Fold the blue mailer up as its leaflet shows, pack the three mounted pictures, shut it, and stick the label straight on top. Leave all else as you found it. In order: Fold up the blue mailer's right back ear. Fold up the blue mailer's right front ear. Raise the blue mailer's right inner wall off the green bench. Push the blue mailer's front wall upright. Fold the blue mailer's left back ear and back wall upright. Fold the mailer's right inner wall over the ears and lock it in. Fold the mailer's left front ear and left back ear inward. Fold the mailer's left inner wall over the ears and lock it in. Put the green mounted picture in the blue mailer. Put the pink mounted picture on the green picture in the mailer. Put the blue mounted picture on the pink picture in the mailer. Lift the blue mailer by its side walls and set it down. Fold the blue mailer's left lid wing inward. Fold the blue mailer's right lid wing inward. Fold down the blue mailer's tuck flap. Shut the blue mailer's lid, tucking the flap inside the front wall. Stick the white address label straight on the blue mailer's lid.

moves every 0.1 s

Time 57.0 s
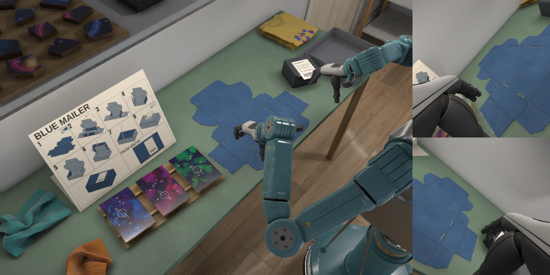C550 R611719486500600500441500581096t515488623i521606624m504606625e682692508 L543730432500600500559500419096t515512623i521394624m504394625e556714347

hold
R500497500e502490502 L500497500
R500490499e505471503 L500490500e499487497
R501481499e507456502 L501481499e500477496
R501474499e508451500 L501475499e500472497
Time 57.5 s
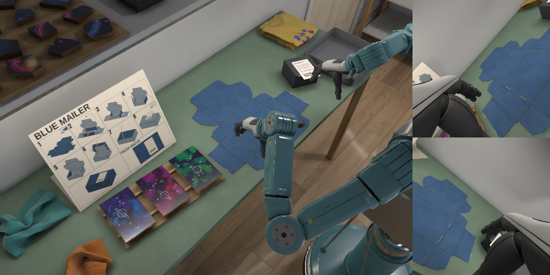C550 R611713486500600500441500581096t515488623i521606624m504606625e683681509 L543724431500600500559500419096t515512623i521394624m504394625e556709346

R501472500500500500500e507452498 L500472500e499471499
R500475501e507459497 L499475500e500474499
R500478501e506464496 L500478500e502477498
R500479500e506465496 L500479500e502477498
R500482500e505467496 L500482501e502477498
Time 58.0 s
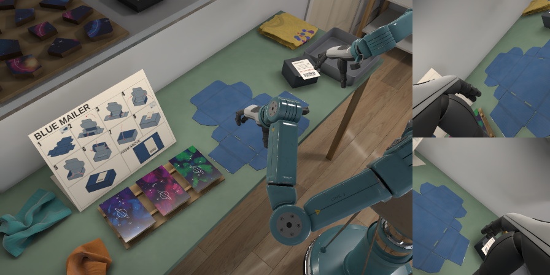C550 R611700486500600500441500581096t515488623i521606624m504606625e687659507 L543711431500600500559500419096t515512623i521394624m504394625e556695346

R499489501e504474496 L500490501e503481497
R499497501e502486498
Re501495500
hold
hold
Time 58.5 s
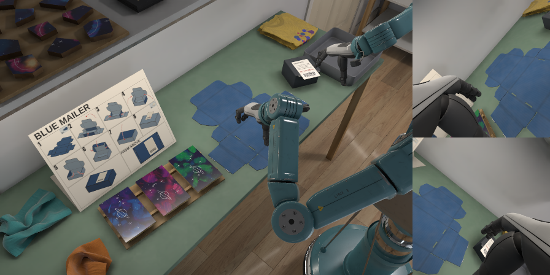C550 R611699486500600500441500581096t515488623i521606624m504606625e688652506 L543710432500600500559500419096t515512623i521394624m504394625e557690345

hold
B502501502
B510506508
B523512517
B536519525
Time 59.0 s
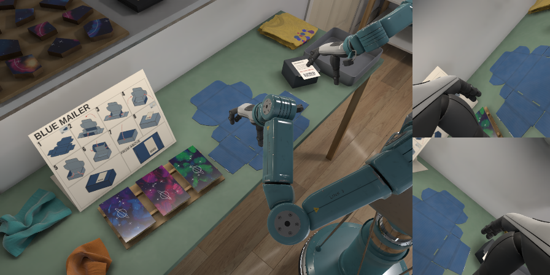C550 R601698487499600500438499579096t515488623i521606624m504606625e680652508 L535709430500600500562500421096t515512623i521394624m504394625e553690344

B545524532
B549527535
B548527535
B543524531
B534519525
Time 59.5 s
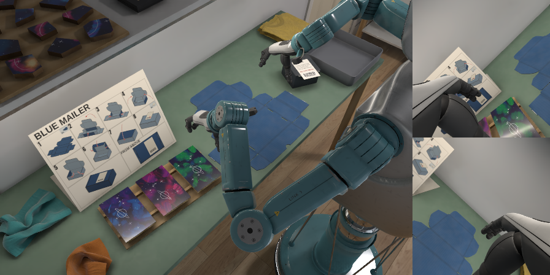C550 R562699488500600500429500570096t515488623i521606624m504606625e638652519 L503710423500600500571500430096t515512623i521394624m504394625e533690340

B522512517
B509505508
hold
hold
hold
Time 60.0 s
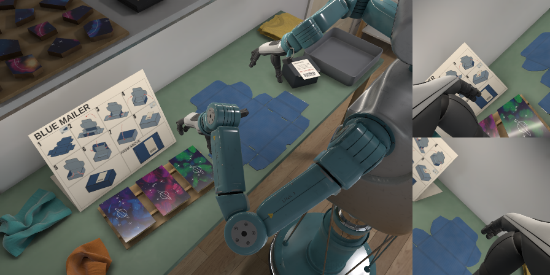C550 R557698487500600500427500569096t515488623i521606624m504606625e628652521 L500709421500600500573500431096t515512623i521394624m504394625e529690338

hold
hold
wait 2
R500501499499500500500
R500502497497501500500
R501504493493503500500
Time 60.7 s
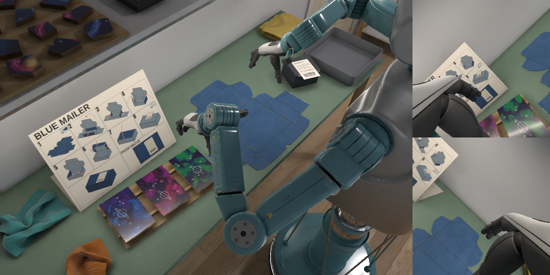C550 R556699486500600498428501569096t515488623i521606624m504606625e628652521 L499710421500600500573500431096t515512623i521394624m504394625e529690338

R501507489488504499500e501505501
R500509486484506499500e501506501
R501509482480508499500e502509501
R501508477476510498500e503512502
R501507473472512497500e504514502
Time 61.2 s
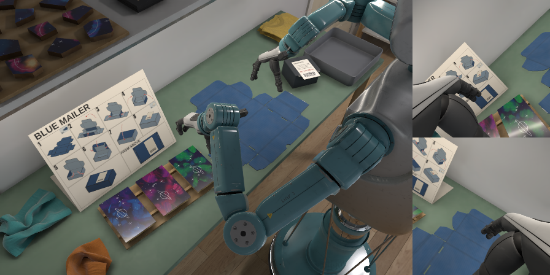C550 R557703476499594467437526573096t515488623i521606624m504606625e629657521 L499709421500600500573500431096t515512623i521394624m504394625e529690338

R501505471468515495500e504516502
R500500469464518494500e506518502
R499495468461520492500e507520502
R498489468459522490500e507520502
R495483472457523488500e508521502
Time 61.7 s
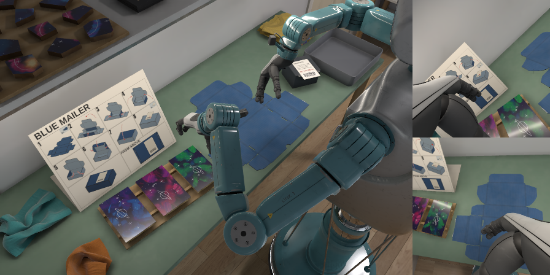C550 R556700457487553416467577554096t515488623i521606624m504606625e632666522 L499710421500600500573500431096t515512623i521394624m504394625e529690338

R493476477454524485500e510521501
R491469483453524483500e511521501
R490464490452522482500e512521501
R489462499452520482500e513520501
R488460509453518483500e515518501
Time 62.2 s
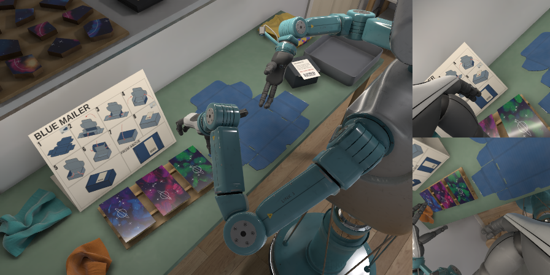C550 R549681450453482413505597477096t515488623i521606624m504606625e637677523 L499710421500600500573500431096t515512623i521394624m504394625e529690338

R489460516455517485500e515516501
R489462524457515486500e516514502
R489465530458514488500e515512502
R489470536461515488500e516511502
R490477540463515488500e516509502
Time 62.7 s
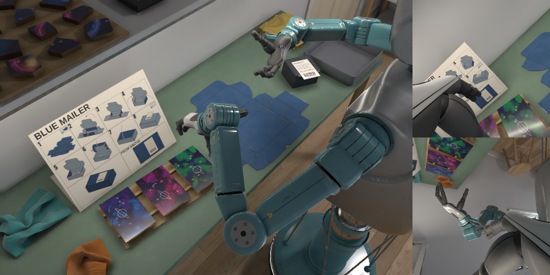C550 R542660466424447463508549413096t515488623i521606624m504606625e645684524 L499710421500600500573500431096t515512623i521394624m504394625e529690338

R490487544465515487500e516508502
R490496546467515485500e516508502
R491506546469515483500e516507502
R493516545470514480500e516506502
R496525541471512478500e516506501
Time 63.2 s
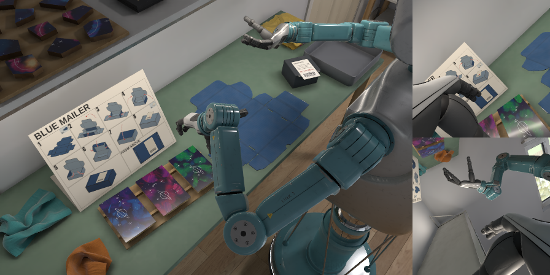C550 R536660492407467516486490401096t515488623i521606624m504606625e654687525 L499710421500600500573500431096t515512623i521394624m504394625e529690338

R499532536473511477500e516506501
R503538530474509476500
R507543523475507474500
R511546518476506473500e515503501
R517548513477504472500e514505499
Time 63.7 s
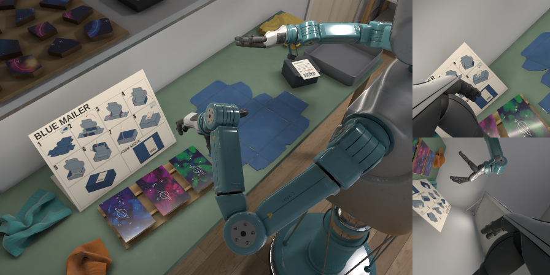C550 R539684508409524535458458419096t515488623i521606624m504606625e663689526 L499710421500600500573500431096t515512623i521394624m504394625e529690338

R523550507476502470500e516503500
R529548505477502468500e517500501
R534543504479503468500e516499501
R536537504481503470500e515498501
R535529505484503474500e513498502
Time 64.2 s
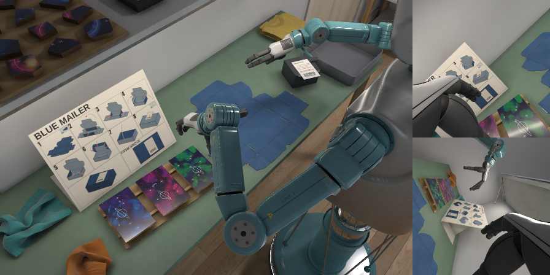C550 R556710510440578517431460440096t515488623i521606624m504606625e671689526 L499710421500600500573500431096t515512623i521394624m504394625e529690338

R534524505487503476500e511498501
R532519506490503478500e509497501
R530513506492504481500e508497501
R527511505493504483500e507498501
R524508505494504485500e506498500
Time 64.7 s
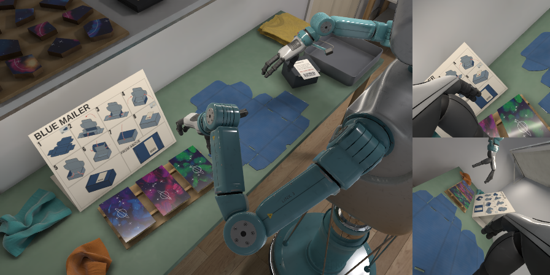C550 R575720512475597502415479451096t515488623i521606624m504606625e677688526 L499710421500600500573500431096t515512623i521394624m504394625e529690338

R521507505495503487500e505498500
R517505503496502490500e504499500
R512503502497502493500e502499501
R508501502498502495500e502499501
R504500501499501497500
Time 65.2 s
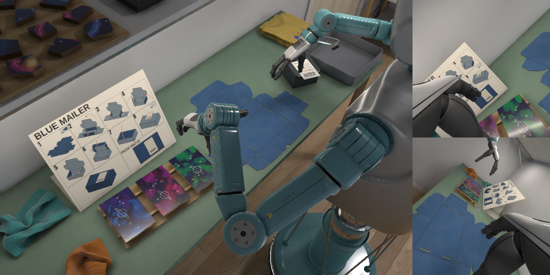C550 R584723514491600496411490456096t515488623i521606624m504606625e679687526 L499710421500600500573500431096t515512623i521394624m504394625e529690338

hold
R500500500
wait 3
Ri499500500m500490500
Ri497500500m500465493
Ri495500500m501445471
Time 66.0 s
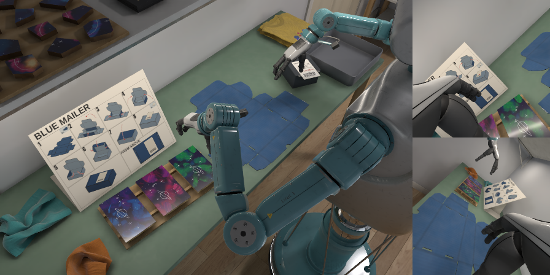C550 R584723514492600496410491456090t515488623i519606624m504581622e679687526 L499710421500600500573500431096t515512623i521394624m504394625e529690338

Ri495500500m502452457
Rm502475462
hold
Rm500497492
Rm500499495
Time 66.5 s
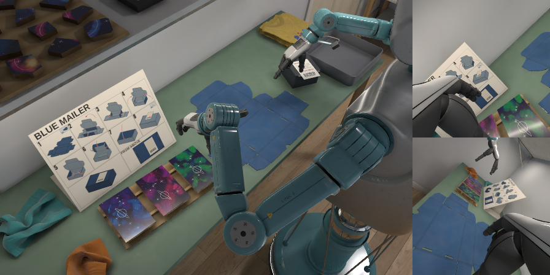C550 R584723514492600496410491456072t515488623i515605624m506543577e679687526 L499710421500600500573500431096t515512623i521394624m504394625e529690338

hold
Li500499500
Lt500505498i500494497m500497498
Lt499512494i500488494m500490494
Lt499518489i500481488m500482489
Lt501519486i500480486m500482488
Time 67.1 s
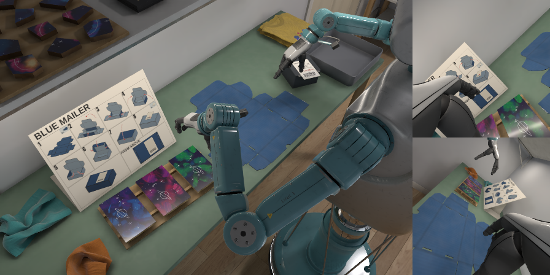C550 R584723514492600496410491456072t515488623i515605624m506543575e679687526 L499710421500600500573500431096t515523618i521384620m504384619e529690338

Lt500513489i500487489m500489491
Lt500506494i500493492m500492493
Lt500502497i500497496
hold
hold
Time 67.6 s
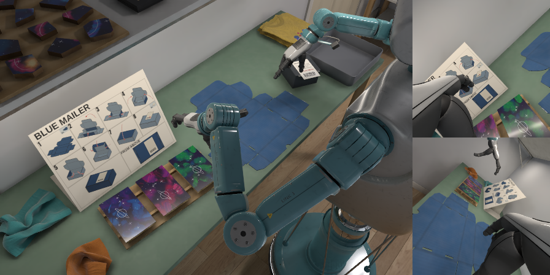C550 R584723514492600496410491456072t515488623i515605624m506543575e679687526 L499710421500600500573500431096t515536606i521371607m504370608e529690338

R493507504500496500500t500503501i500491502 L512513513500512501500
R486513507500493500500t500509502i500486502 L524527527500525502500
R482516509500492500500t500511501i500484497 L529533533500530502500
R482515509500491500500t500512500i500488492 L529532532501531502500
R484515508501491500500t500509497i500489485 L530531532501531503500
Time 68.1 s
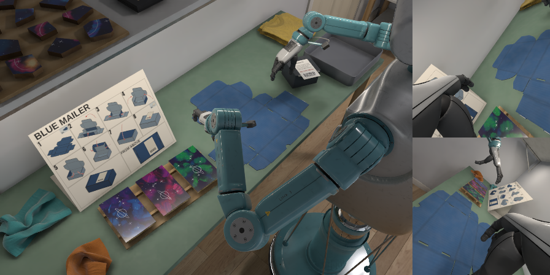C550 R578729517493600495416491446050t515500625i515586622m506543575e669690525 L511722434497600500539502408096t515536606i521371607m504369608e531697343

R485516507501492500500t500509492i501491486 L530532532501530503500
R486517508500493500500t500512485i500497493 L529532532501530502500
R487517508500493500500t500510485i500498496 L529532531501530502500
R489518507501493500500t499504498i500498498m500500499 L529531531501530502500
R491519506501494500500t500507502i502491496m500500497 L529531531500530502500
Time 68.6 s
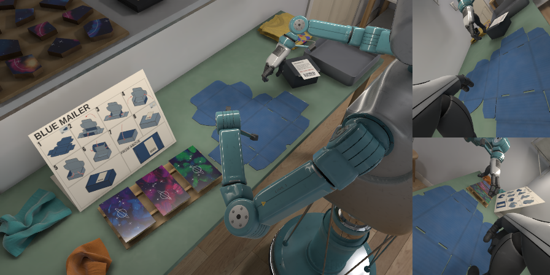C550 R570738521494600494425491434030t516515610i516577608m506543574e657693523 L527739451494600504484503401096t515536606i521371607m504369608e532705356

R495521506500495500500t500502497i500501500m500501500 L528532532500530503500
R499523505500496500500t500504496i500497500m500500499 L528532532501530503500
R501524504501496500500t500498495i499504501m500500501 L529531531501530502500
R501523503501496500500m500500501 L527529529501528502500
R501515502 L517518518501517502500
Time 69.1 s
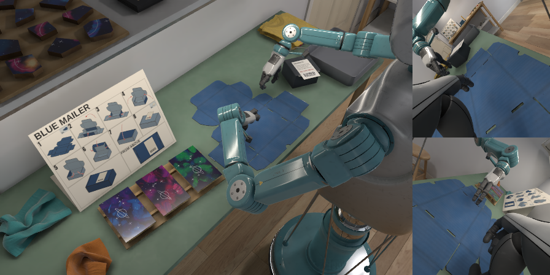C550 R569750524494600494431492428028t516517607i516576607m506544574e651695519 L542756467493599508434502425096t515536606i521371607m504369608e535710377

L506506506500506501500
hold
hold
hold
L500502500
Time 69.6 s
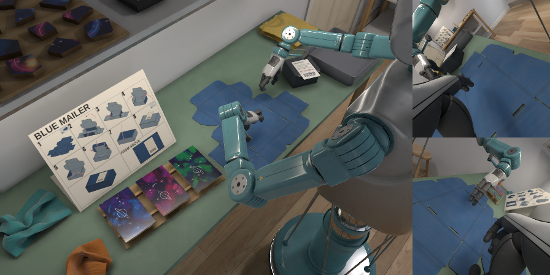C550 R569751524494600494431492428029t516516607i516577607m506544574e650696519 L543758469492599509430501428096t515536606i521371607m504369608e536710379

L501504500
L501506501
L501506501
L501506501
L501506501
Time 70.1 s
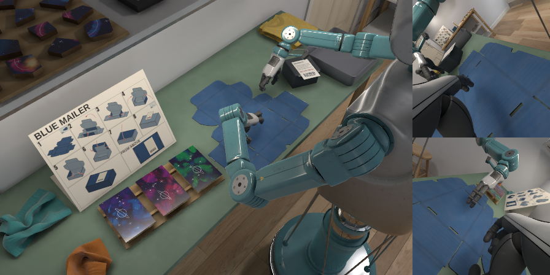C550 R569751524494600494431492428029t516516607i516577607m506544574e651696519 L544761469493599509431501428096t515536606i521371607m504369608e537711379

L501506501
L500505500
L500505499
L500506499
L500506500
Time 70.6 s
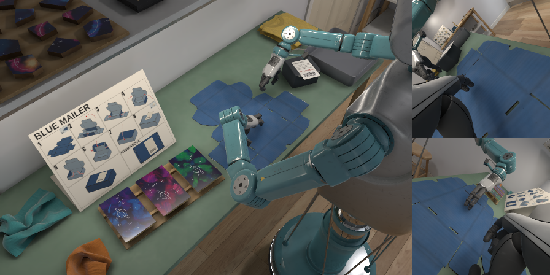C550 R569751524494600494431492428029t516516607i516577607m506544574e651696519 L544764469493599509431501428096t515536606i521371607m504369608e537712380

L500505501
L500505500
L500506500
L500506500
L500505500
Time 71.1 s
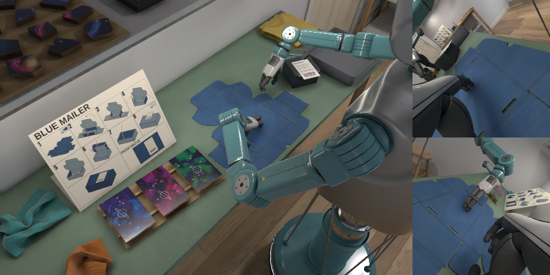C550 R570751524494600494431492428029t516516607i516577607m506544574e651696519 L544766469492599509431501428096t515537605i521370607m504369608e538712380

L500507499
L500500500
Lm500501501
Lt500499502
hold
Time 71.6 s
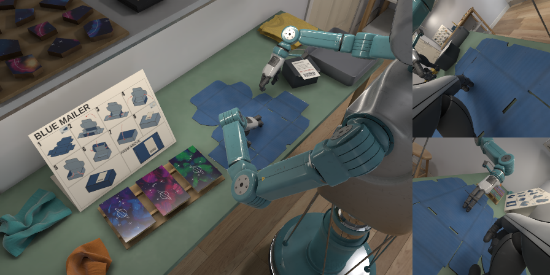C550 R569751524494600494431492428029t516516607i516577607m506544574e650696519 L544766469492599509431501428096t515537606i521370607m504369608e538712380

hold
hold
R502513499 L501503500
R504526498501500499500 L501504499
R505531497 L501506499
R504529497 L501508500t500499500
